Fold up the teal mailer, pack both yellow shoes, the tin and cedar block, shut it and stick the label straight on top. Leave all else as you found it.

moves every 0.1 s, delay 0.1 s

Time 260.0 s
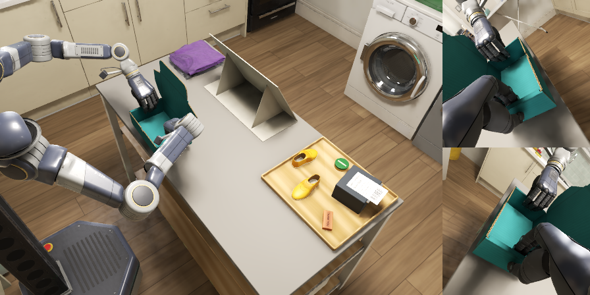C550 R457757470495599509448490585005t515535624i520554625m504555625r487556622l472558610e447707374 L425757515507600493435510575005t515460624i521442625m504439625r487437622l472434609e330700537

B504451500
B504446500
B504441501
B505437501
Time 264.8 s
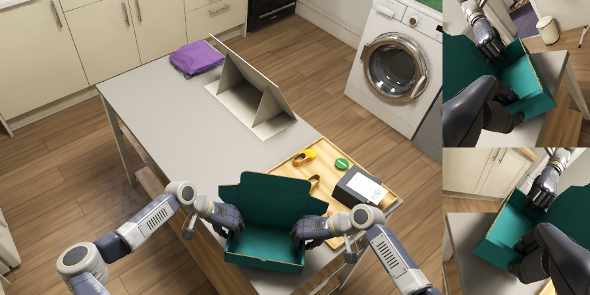C550 R559757370490599502403489523005t515535624i521554625m504555625r487556622l472557609e620707296 L505757379510600500401510507005t516460624i521442625m504439625r487437622l473434609e422700328

B500492507
B501484516
B502474525
B502466532
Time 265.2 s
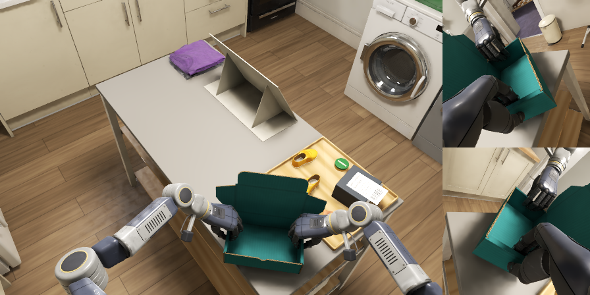C550 R559757372490599502402490518005t515535624i521554625m504555625r487556622l472557609e624707300 L504757378510599500401510502005t516460624i521442625m504439625r487437622l473434609e425700323

B503459538
Rt500520493i500492497 B504452545
B505446551
B505442556
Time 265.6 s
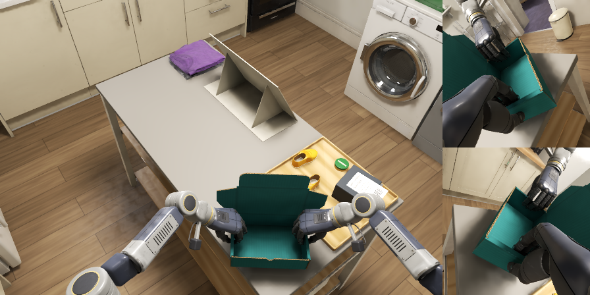C550 R563757376490599501401490505005t515534624i521554625m504555625r487556622l472557609e636707313 L507757375510600501401510489005t516460624i521442625m504439625r487437622l473434609e436700310

B506438559
Lt502482493r500504498 B506435562
B507433564
B507433565
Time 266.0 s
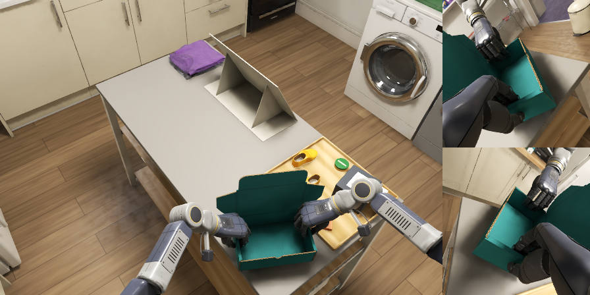C550 R566757383490599499401490486005t515534624i521553625m504554625r487556622l472557609e649707335 L512757371509600503405510471005t516460624i521442625m504439625r487437621l473434609e453700294

B507433564
B506434562
Lr500503499 B506437560
B506441557
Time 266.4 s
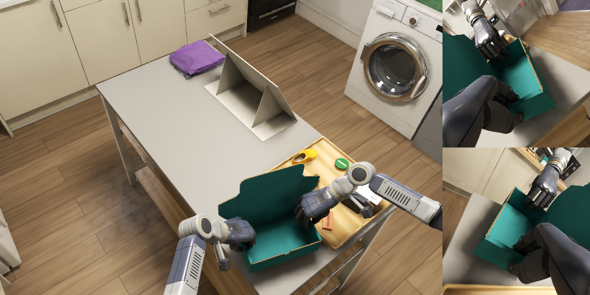C550 R567757390490599497406489468005t515534624i521553625m504554625r487556622l472557609e658707359 L517757368508600505412510453005t516460624i521442625m504439625r487437621l473434609e473700282

B505445553
B504451547
B503457541
B503464534
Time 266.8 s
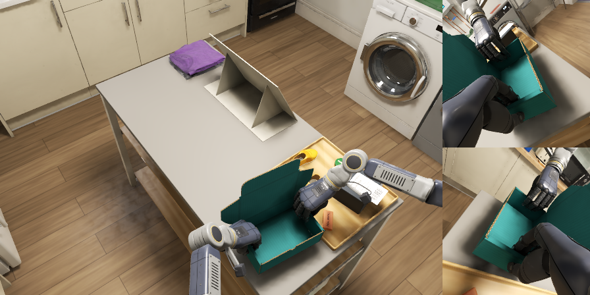C550 R568757396491599495412489455005t515534624i521553625m504554625r487556622l472557609e662707378 L521757367508600506420510441005t516460624i521442625m504439625r487437621l473434609e490700275

Rt501521492r501495498l502497499 B502472527
B501481519
B500489511
hold
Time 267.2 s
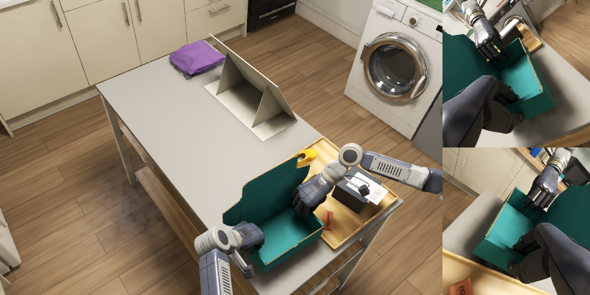C550 R567757398491599494415489449005t515534624i521554625m504555625r488556622l473557609e663707386 L522757367507600506424510436005t515460624i521442625m504439625r487437621l473434609e498700272

hold
hold
hold
hold
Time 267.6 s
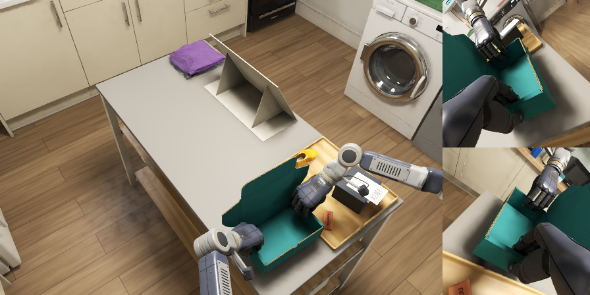C550 R567757398491599495415490449005t515535624i521554625m504555625r488556622l473557609e663707386 L522757366507600507424510436005t515460624i521442625m504439625r487437621l473434609e498700272

R502505499500500500500 L502504499
R502510499l500498499 L502509499
R502512499 L502512498
R501511499 L502512498
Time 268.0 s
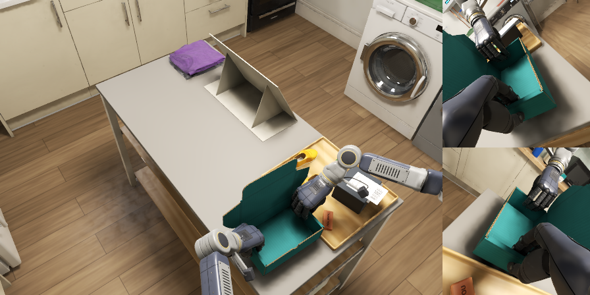C550 R567760398491599495415490449005t515534624i521554625m504554625r488556622l473557609e662709385 L522760366507600506424510436005t515460624i521442625m504439625r487437621l473434609e499702272

R501511499 L502511499
R502510499 L502510499
R502507499 L502506499
hold
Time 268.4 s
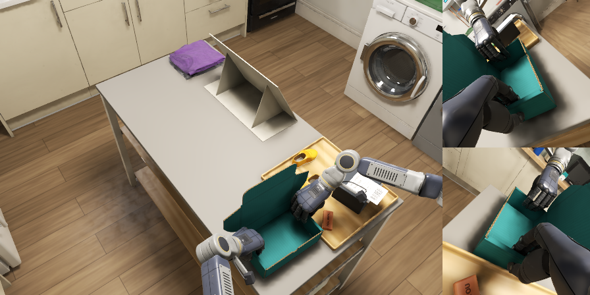C550 R568764398491599495415489449005t515535624i521553625m504554625r488556622l472557609e662711384 L523765366507600506424510436005t515460624i521442625m504439625r487437621l473434609e500704272

R502501499500501500500
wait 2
B501501500
Lm500505498l499501500 B507505502
B517512505
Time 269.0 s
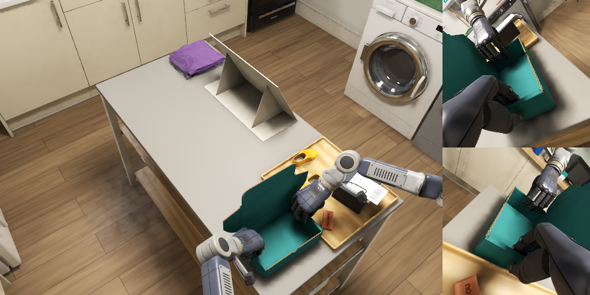C550 R567764398491599495415490449005t515534624i521553625m504554625r488556622l472557609e661711385 L522765366507600507424510436005t515460624i521442625m504439625r487437621l473434609e498704273

B522516506
L495502500500499499500 B519514505
R498501499
hold
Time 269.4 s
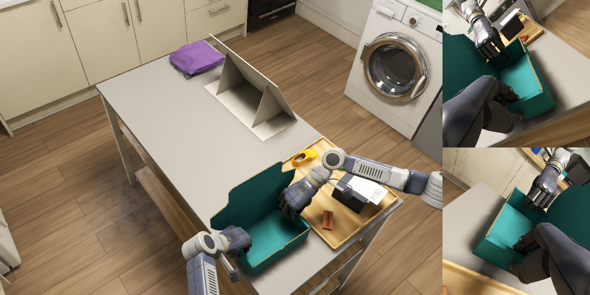C550 R555764401492599494415490448005t515534624i521553625m504554625r488555621l473557609e651711388 L510765368508599507425511434005t515460624i521442625m504439624r487437621l472434609e490704274

hold
hold
hold
Lt503483493l500502500
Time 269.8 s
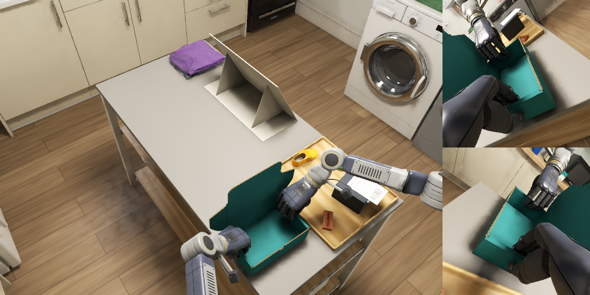C550 R557764400491599494415489448005t515534624i521553625m504554625r488555622l473557609e651711388 L513764367507600507425510435005t515460624i521442625m504439624r487437621l472434609e490704274

hold
hold
hold
R501499499500500500500 L501499499
